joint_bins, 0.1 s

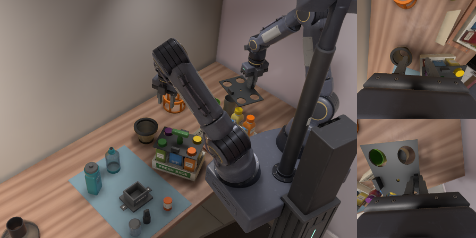R joints -26 34 -30 109 -6 41 11, 436 -200 958, 0 0 -100, -9 -100 0, 11. L joints 5 39 12 95 -34 54 -31, 499 196 961, 0 0 -100, -84 -54 0, 46. Torso joints 575. Base. Camera -639 826 2092, 62 -38 -68, -49 -87 4

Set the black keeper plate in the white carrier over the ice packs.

128 128 128 128 128 128 128 0 128 128 128 128 128 128 128 107 128 128 128 130
